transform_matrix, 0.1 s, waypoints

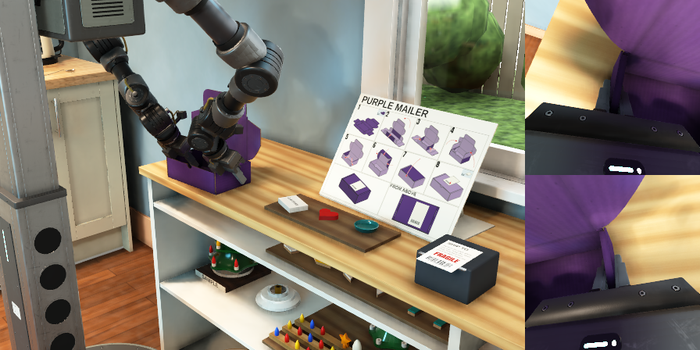R 471 -61 23, 62 4 -78, 7 -100 0, 9. L 455 149 20, 61 5 -79, 8 -100 0, 10. Base. Camera -579 -1349 634, 62 71 -34, 75 -66 -1
right matrix: 0.781 0.071 0.621 0.471 0.057 -0.997 0.042 -0.061 0.622 0.003 -0.783 0.023; gripper: 0.009
left matrix: 0.791 0.084 0.606 0.455 0.069 -0.996 0.048 0.149 0.608 0.004 -0.794 0.020; gripper: 0.010
base: 0.000 0.000 0.000

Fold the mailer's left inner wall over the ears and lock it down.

right matrix: 0.773 0.072 0.630 0.472 0.060 -0.997 0.041 -0.062 0.631 0.006 -0.776 0.022; gripper: 0.000
left matrix: 0.797 0.084 0.598 0.453 0.067 -0.997 0.050 0.150 0.600 0.001 -0.800 0.019; gripper: 0.020
